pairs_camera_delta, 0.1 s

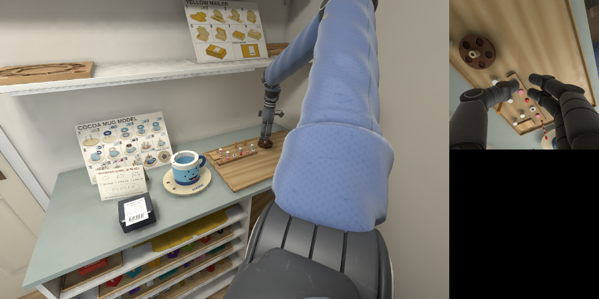R 221 -72 1100, -8 86 51, -8 50 -86, 15, tips 0 -20 174, 15 17 176, -15 17 176. Base. Head -60 32. Camera 663, 0 -85 -53

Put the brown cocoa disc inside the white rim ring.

position x=+16 y=-10 z=+31 rotation rx=+0.9 ry=-7.5 rz=-4.1 grip=+7 thumb thumb_x=+0 thumb_y=-4 thumb_z=+3 index index_x=+0 index_y=+5 index_z=+2 middle middle_x=+0 middle_y=+5 middle_z=+2 | base forward=+0 left=+0 turn_left=+0.0
